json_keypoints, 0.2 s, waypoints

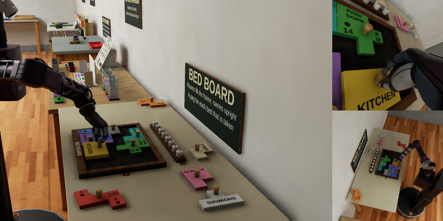R 480 -226 68, -8 -9 -99, 86 -51 -2, 10, tips 13 29 106, 20 53 105, 2 52 103, -8 34 53, -17 33 49. Base. Camera 693 -1584 641, 4 95 -32, 100 -4 0
{"arm": {"points": [489.4, -214.9, 187.3, 466.9, -218.4, 68.5, 493.1, -233.9, 67.9], "thumb": [12.9, 29.4, 105.5], "index": [19.8, 52.9, 104.8], "middle": [1.8, 51.8, 103.3], "ring": [-8.1, 33.9, 53.2], "little": [-17.5, 33.0, 48.5]}, "base": [0.0, 0.0, 0.000]}

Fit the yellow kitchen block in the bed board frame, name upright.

{"arm": {"points": [486.8, -214.7, 182.7, 469.8, -220.8, 63.7, 487.0, -231.0, 63.4], "thumb": [13.8, 47.8, 99.2], "index": [17.4, 44.9, 102.3], "middle": [3.1, 43.3, 99.3], "ring": [-8.2, 33.7, 53.6], "little": [-17.7, 33.1, 48.7]}, "base": [0.0, 0.2, 0.000]}
